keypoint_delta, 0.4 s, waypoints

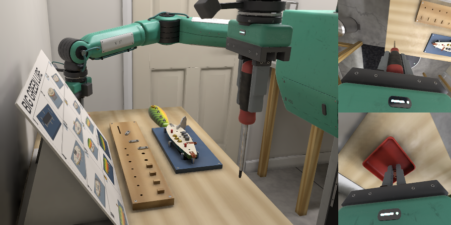R -270 375 963, 0 100 0, 26 0 97, 10. L 133 157 501, 1 100 0, -26 0 96, 29. Base. Camera 387, 1 34 94, 100 -3 0

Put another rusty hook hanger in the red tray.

R501512499500500505497500497 L500500500502499490497499510 B500500500
